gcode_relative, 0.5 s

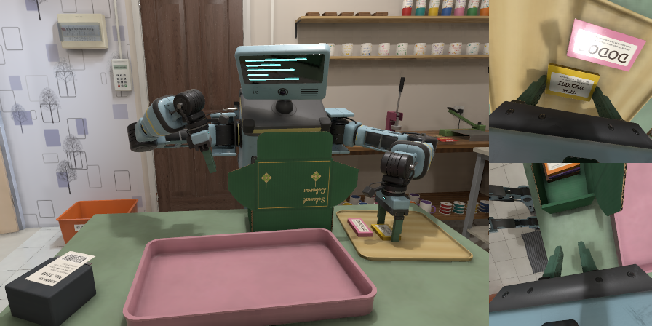R 445 -287 204, 0 28 -96, 100 0 0, 30. L 558 244 16, 0 -1 -100, -100 6 0, 84. Base. Camera 1382 -257 472, -96 7 -27, 8 100 -1

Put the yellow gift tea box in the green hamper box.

T2 G91 G1 X-2.7 Y-1.6 Z30.0 A0.0 B0.1 C1.0 S79.6
